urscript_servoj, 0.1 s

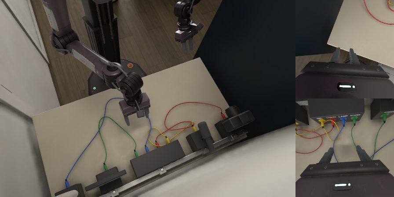R joints 0 9 -9 106 -6 -87 31, 507 -211 145, 33 -9 -94, -25 -97 0, 75. L joints 19 73 -72 126 -9 -53 92, 365 236 105, 50 0 -86, 0 -100 0, 30. Torso joints 927. Base. Camera 685 -377 975, -25 29 -92, 62 78 8
servoj([0.0033, 0.1563, -0.1573, 1.8548, -0.1117, -1.5132, 0.5493]) # right
rq_move(80) # right
servoj([0.3314, 1.2758, -1.2642, 2.2025, -0.1565, -0.9210, 1.6075]) # left
rq_move(185) # left
set_torso([0.927])
set_base([0.000, 0.000, 0.0000])

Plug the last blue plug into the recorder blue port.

halt
